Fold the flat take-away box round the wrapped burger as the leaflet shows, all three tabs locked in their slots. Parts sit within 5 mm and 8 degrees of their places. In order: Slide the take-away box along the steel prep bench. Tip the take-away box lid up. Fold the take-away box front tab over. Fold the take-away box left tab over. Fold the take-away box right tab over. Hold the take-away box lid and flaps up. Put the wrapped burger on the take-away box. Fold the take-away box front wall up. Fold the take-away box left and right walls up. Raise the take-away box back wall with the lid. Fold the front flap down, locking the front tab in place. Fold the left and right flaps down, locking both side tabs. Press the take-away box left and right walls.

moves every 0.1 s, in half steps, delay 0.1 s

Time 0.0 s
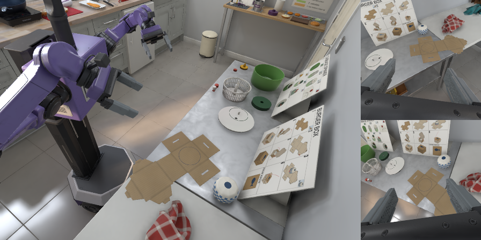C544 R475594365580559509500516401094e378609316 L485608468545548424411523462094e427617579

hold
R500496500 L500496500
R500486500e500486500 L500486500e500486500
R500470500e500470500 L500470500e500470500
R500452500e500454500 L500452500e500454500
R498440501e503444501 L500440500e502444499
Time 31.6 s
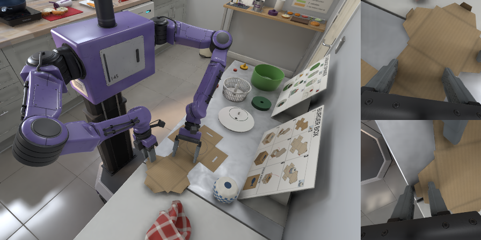C544 R481683374519597483572474436029e428591322 L517682374481574435404500528085e553593474

R510506489517500520500
R511508491523500525500
R507506493524500527500
R507504493522500524500
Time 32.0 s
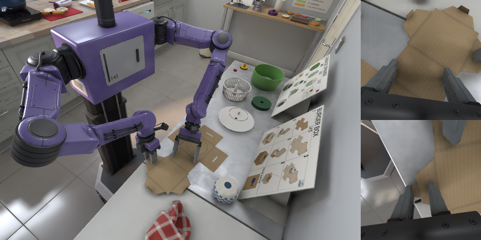C544 R482684373507599493575490434030e427591322 L517682374482574435404500527085e553594474

R508500495517500520500
R510496494514502515500
R512496492510502508500
R513496491503502501500
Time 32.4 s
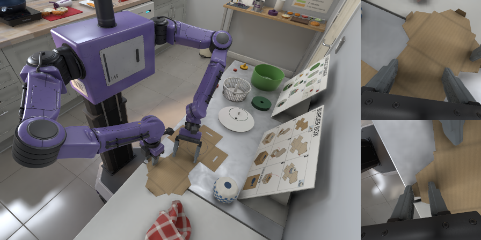C544 R483684372495600504575507434030e427592322 L517682374482574435404500527084e553594475

R513496491496500493500
R517496489491500489500
R514500489491500489500
R512504490492500491500
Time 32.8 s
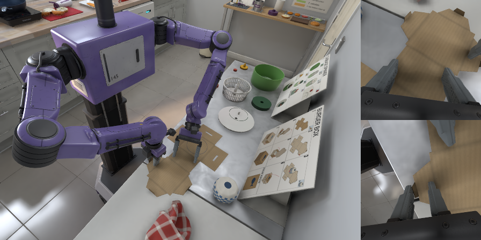C544 R485683371498600502575503434029e427591322 L518682374482574435404500527084e553594474

R509508492494500494500
R507508493
R504508495
R502506496499500498500
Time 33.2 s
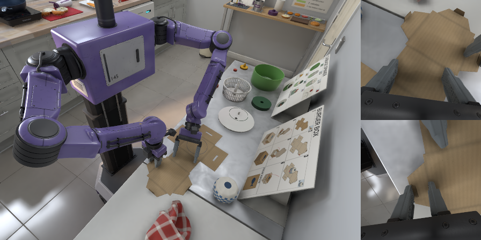C544 R486684370501600499575499434030e428591322 L518682374482574435404500527084e553594474

hold
R501504497
hold
hold
R501502497
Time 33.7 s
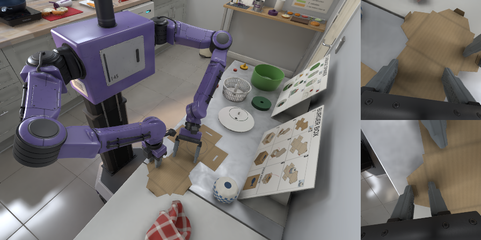C544 R486684370501600499575498434030e428591322 L518682374482574435404500527084e553594474

R499488498
R497472499500502500503
R493454500508514497500
R486446497517530496504
R479454492527546494500
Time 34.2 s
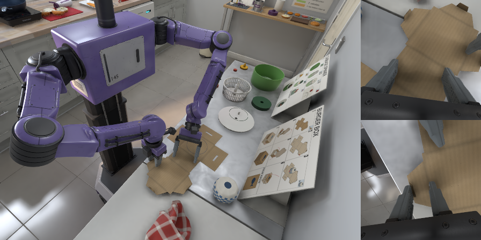C544 R485679370502600501572499431037e423589321 L518682374482574435404500527084e553594474

R476468489533558493503
R475480487538564492500 L498506501
R476486484540566491504
R476490485540566491500
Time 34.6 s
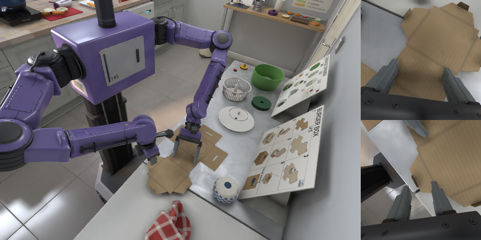C544 R481673368510598519545512411044e405592318 L518682374482574435404500527084e553594474

R478492483540566491504
R478492483540566491500
R479492482540566491504
R481494481540566491500
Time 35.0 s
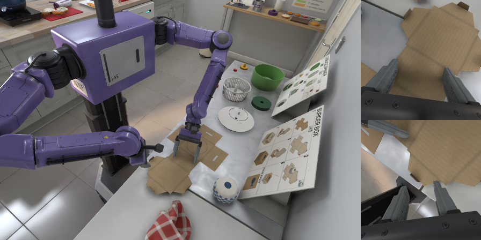C544 R477671365526590534509533406052e386595320 L517682374482574435404500527084e553594474

R482494479540566491504
R482494479540566491500
R481496477540566491503
R484500475540564489500
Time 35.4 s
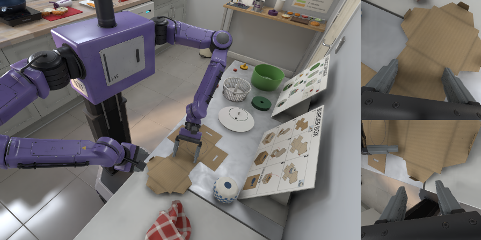C544 R474670361546579540475555420059e371595325 L517682374482574435404500527084e553594474

R487506473544558487500
R499518472543544482500
R509530473539528480500
R513530475527514483500
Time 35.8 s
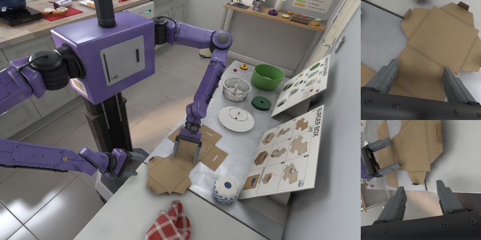C544 R472671357565564541459575448059e364595329 L517682374482574435404500527084e553594474

R509520485514508489500
hold
hold
hold
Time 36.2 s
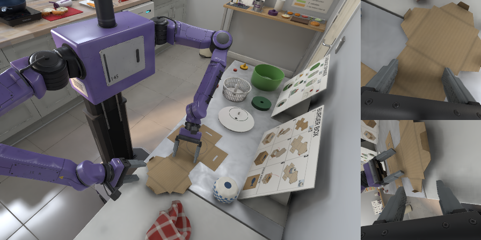C544 R474675355571556543462582457059e366596328 L517682374482574435404500527084e553594474

R504500500
R521504499500496500500
R539506501500492500500
R554506511e550522478
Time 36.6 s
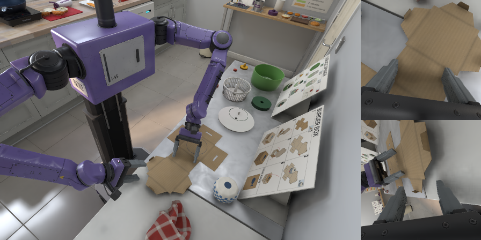C544 R475675355571556544462582457059e369597327 L517682374482574435404500527084e553594474

R558502520500496500497e549524481
R548490524503498498500
R538476519507500496488
R530466514508500495500
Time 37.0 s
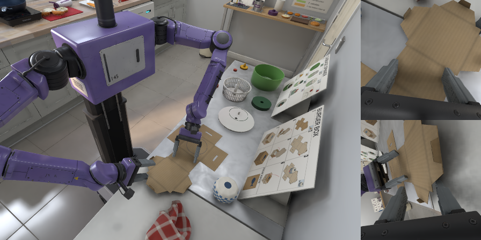C544 R485675358570555547464583456044e376601324 L517682374482574435404500527084e553594474

R529464512507500493476
R518474505506500494500
R507490500503500498481
R502504496500500500500
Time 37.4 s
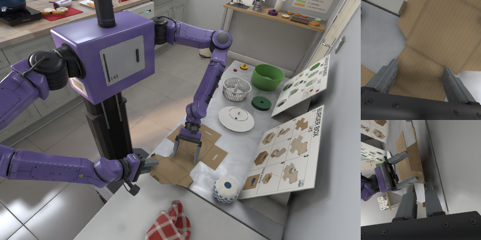C544 R488669359571550548467585460006e376601324 L517682374482574435404500527084e553594474

R502508499498500501500
hold
hold
R504504502
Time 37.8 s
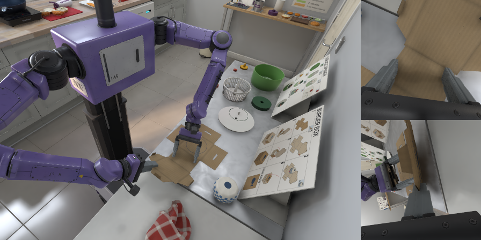C544 R488670359571551548467585458001e377601324 L517682374482574435404500527084e553594474

hold
hold
L500482504
L504454507500498500500
L521418499497490499500
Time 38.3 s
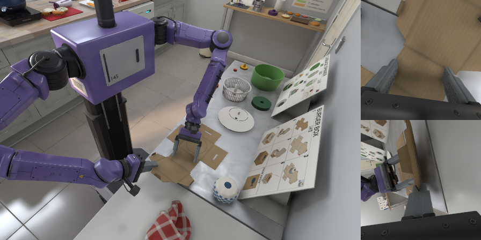C544 R489670359571551548467585459001e377601324 L518679375482574435404500527085e553591475

L539400487493480500503
L567408460487464499500
L595432437483450499505
L618456420478440500500
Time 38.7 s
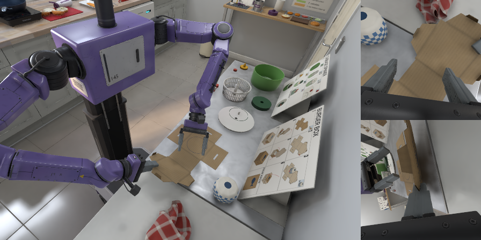C544 R488670359571551548467585459001e377601324 L527664369495570429400502509091e554588480

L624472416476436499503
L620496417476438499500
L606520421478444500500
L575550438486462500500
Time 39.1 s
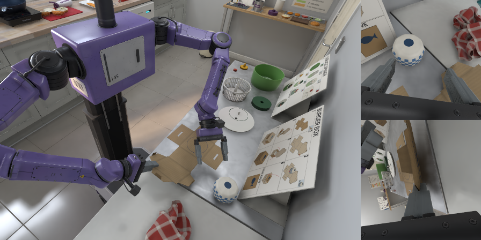C544 R488670359571551548467585459001e377601324 L548662355522560423404500473094e552600474

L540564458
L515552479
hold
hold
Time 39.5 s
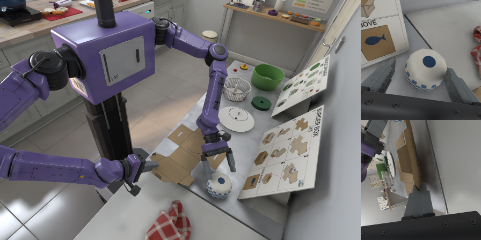C544 R488670359571551548467585459001e377601324 L553669349528557423406499465094e550607469

hold
hold
L499496513
L490488525
L472484542
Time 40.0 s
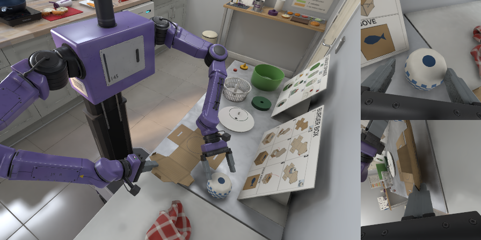C544 R488670359571551548467585459001e377601324 L552669350528557423406499465094e550607471

L460490545
L468506520
L487522491
L499522479
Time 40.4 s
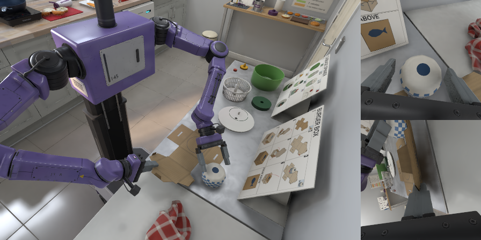C544 R488670359571551548467585459001e377601324 L547668356528557423406500465094e551607474

hold
hold
hold
hold
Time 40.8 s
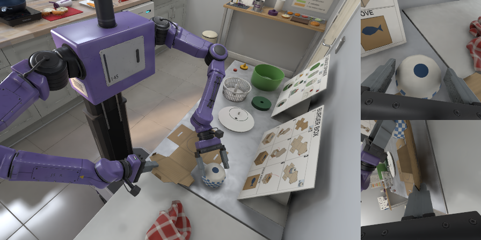C544 R488671359571551548467585459001e377601324 L547670354528557423406500465094e550608472

hold
L494490516
L486482535
L477478564
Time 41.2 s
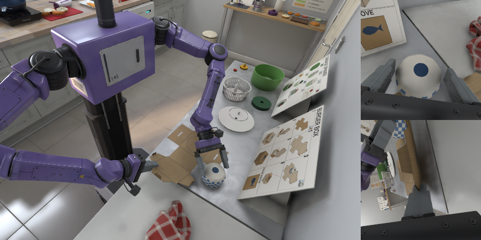C544 R488671359571551548467585459001e377601324 L547669355528557423406500465094e551607474

L471486578
L479506556
L491522520
L501524494
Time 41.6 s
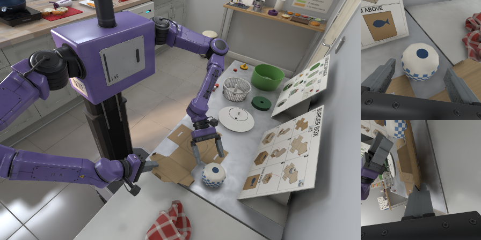C544 R488670359571551548467585459001e377601324 L543668366528557423406500465094e552607483

hold
hold
hold
hold
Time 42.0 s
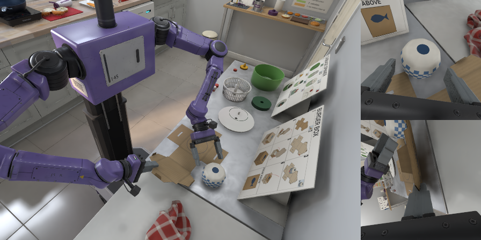C544 R488671359571551548467585459001e377601324 L543670365528557423406500465094e551608482

hold
L505514490
L509530477
L511542469
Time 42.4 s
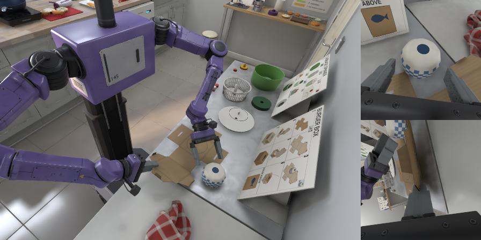C544 R488670359571551548467585459001e377601324 L543671364528557423406500465094e551609480

L510540470
L508534476
L506524484
L505514492
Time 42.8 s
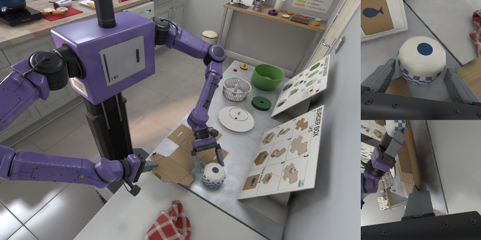C544 R488670359571551548467585459001e377601324 L545678359528557423406500465094e549613475

hold
hold
L500500500500500500493
hold
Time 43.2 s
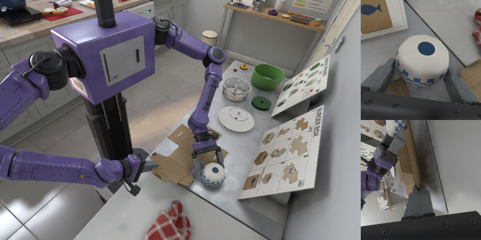C544 R488670359571551548467585459001e377601324 L546679358528557423406500465093e549613475

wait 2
L500498500500500500493
L500486500500500500504
L499468503
L495450518499504498500
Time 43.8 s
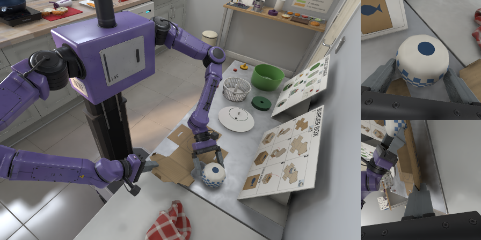C544 R488671359571551548467585459001e377601324 L546678358528558423406500465092e549612475

L488444541499508498500
L479454571500516500500e513472584
L470472595498520501500e506478603
L465488610498524501500e499480617
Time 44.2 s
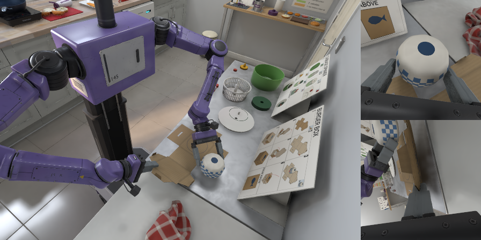C544 R488671359571551548467585459001e377601324 L542670369523558422404500472093e552607487

L464496615498524501500e490480618
L464498615500526500500
L465500612500524500500
L468510606500524500500
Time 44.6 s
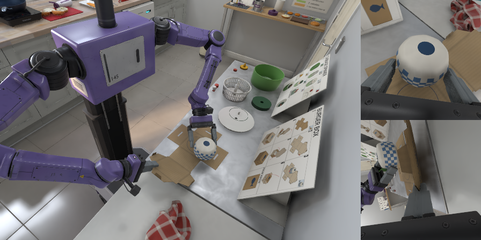C544 R489670359571551548467585459001e377601324 L536669389511557419401500487093e549602507

L471522592500520500500
L480536562500514500500
L489544531
L496536509
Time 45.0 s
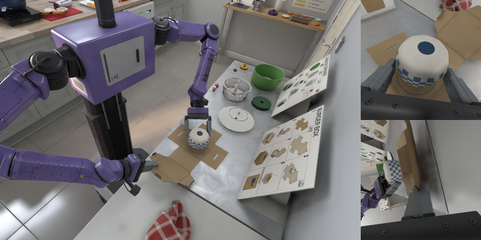C544 R488670359571551548467585459001e377601324 L533674401503557418400500496092e545602518

hold
hold
hold
L502504503
